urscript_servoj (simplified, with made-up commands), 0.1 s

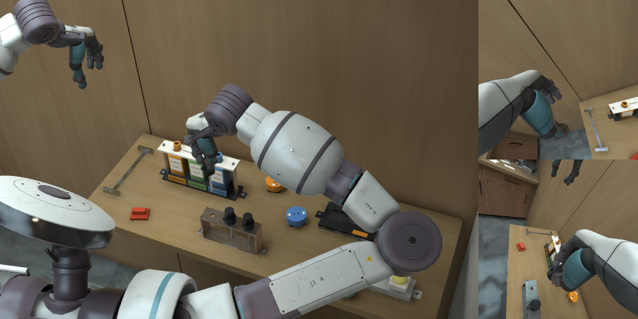R joints -35 114 103 129 98 -75 28, 574 -167 262, 0 0 -100, 77 64 0, 13, tips 22 40 152, 33 72 154, 9 75 154. L joints 154 48 -83 103 84 -92 55, 740 178 376, 0 0 -100, -100 0 0, 64, tips 21 -16 153, 34 -100 155, 9 -100 155. Torso joints 278. Camera -487 -535 1301, 70 19 -68, 20 -98 -7
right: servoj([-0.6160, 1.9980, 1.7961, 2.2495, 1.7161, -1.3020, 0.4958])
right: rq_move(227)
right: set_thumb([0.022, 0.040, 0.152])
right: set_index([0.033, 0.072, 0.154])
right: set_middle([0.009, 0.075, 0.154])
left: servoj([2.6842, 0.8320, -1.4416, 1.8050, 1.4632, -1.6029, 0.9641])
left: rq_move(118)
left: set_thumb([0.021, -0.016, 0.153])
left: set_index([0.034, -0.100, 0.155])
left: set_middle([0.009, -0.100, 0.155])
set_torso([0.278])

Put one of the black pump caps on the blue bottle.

right: servoj([-0.6349, 2.0645, 1.7879, 2.1238, 1.7263, -1.2917, 0.3844])
right: rq_move(254)
right: set_thumb([0.024, 0.060, 0.145])
right: set_index([0.031, 0.062, 0.151])
right: set_middle([0.009, 0.064, 0.149])
left: servoj([2.6852, 0.8310, -1.4410, 1.8028, 1.4639, -1.6033, 0.9633])
left: rq_move(117)
left: set_thumb([0.021, -0.015, 0.153])
set_torso([0.277])
